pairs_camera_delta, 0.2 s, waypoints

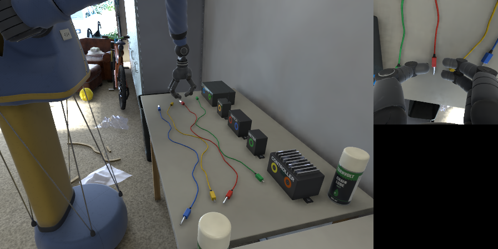R -24 -158 1405, 0 88 47, -91 19 -36, 25, tips 0 -25 158, 15 23 160, -15 23 160. Base. Camera 571, 1 -88 -47

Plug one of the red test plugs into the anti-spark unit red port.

position x=-1 y=+6 z=+3 rotation rx=+0.0 ry=+0.0 rz=-0.2 grip=+1 thumb thumb_x=+0 thumb_y=-1 thumb_z=+1 index index_x=+0 index_y=+0 index_z=+0 middle middle_x=+0 middle_y=+0 middle_z=+0 | base forward=+0 left=+0 turn_left=+0.1
